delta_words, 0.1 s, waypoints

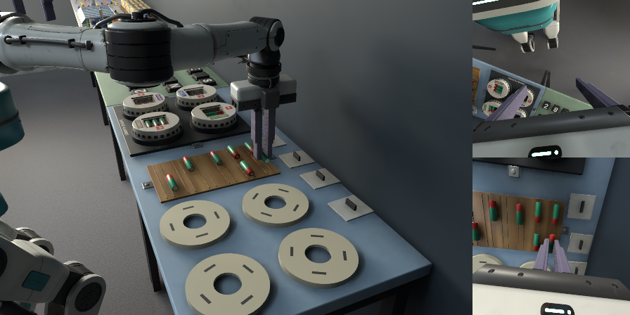R 49 450 790, 0 100 0, 94 0 34, 13. L -525 198 1094, 0 100 0, -81 0 59, 128. Base. Camera 483, -1 51 86, 100 2 0

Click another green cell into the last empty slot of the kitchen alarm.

R left 24 up 15 away 45 cw 16 close 13 L right 0 B500500500
